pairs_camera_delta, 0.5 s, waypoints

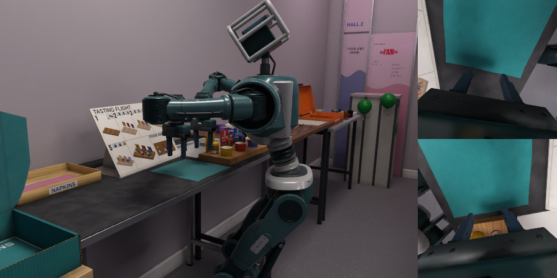R -25 32 1607, 0 98 19, -84 -10 54, 60. L -129 61 1452, 0 98 19, 83 11 -55, 59. Base. Camera 1263, 0 -98 -19

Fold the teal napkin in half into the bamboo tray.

R: position x=+2 y=+41 z=+10 rotation rx=+0.0 ry=+0.6 rz=+0.1 | L: position x=-1 y=+40 z=+10 rotation rx=+0.0 ry=+0.5 rz=+0.1
